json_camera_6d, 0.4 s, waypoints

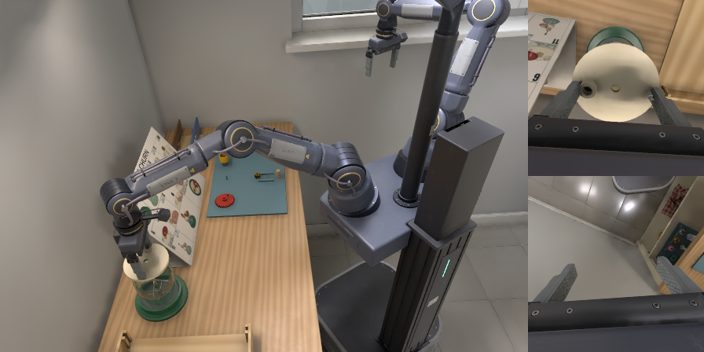R 438 -403 1448, 7 76 65, -86 37 -34, 110. L -317 217 1024, 6 76 65, 8 64 -76, 96. Base. Camera 1001, -7 -76 -65
{"right": {"position": [0.438, -0.403, 1.448], "rotation": [0.499, 0.537, -0.681, -0.864, 0.370, -0.341], "gripper": 0.110}, "left": {"position": [-0.317, 0.217, 1.024], "rotation": [0.994, -0.103, 0.023, 0.084, 0.645, -0.760], "gripper": 0.096}, "base": [0.000, 0.000, 0.000]}

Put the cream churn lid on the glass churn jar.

{"right": {"position": [0.438, -0.403, 1.448], "rotation": [0.499, 0.537, -0.680, -0.864, 0.370, -0.342], "gripper": 0.110}, "left": {"position": [-0.318, 0.219, 1.026], "rotation": [0.994, -0.103, 0.023, 0.085, 0.644, -0.760], "gripper": 0.085}, "base": [0.000, 0.000, 0.000]}
